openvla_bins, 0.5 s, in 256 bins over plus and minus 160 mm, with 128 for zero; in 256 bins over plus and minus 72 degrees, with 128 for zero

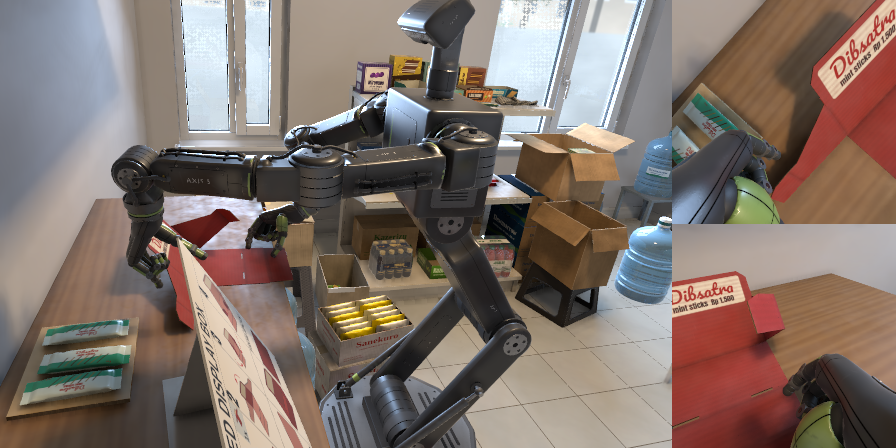R -190 62 1228, -34 91 -22, -89 -24 38, 41, tips 16 8 124, 15 85 125, 6 43 74, -10 40 66, -22 40 59. L -302 87 925, 57 68 46, 82 -50 -27, 70, tips 15 11 123, 15 -104 124, 6 -44 75, -10 -40 66, -21 -39 59. Base. Camera 597, 7 -91 -42

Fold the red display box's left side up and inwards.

128 128 128 128 128 128 101 129 128 128 128 127 127 128 128 128 128 128 128 128 128 128 134 155 141 128 128 128 156 128 124 128 128 131 128 128 127 128 128 128 129 128 128 128 128 128 128
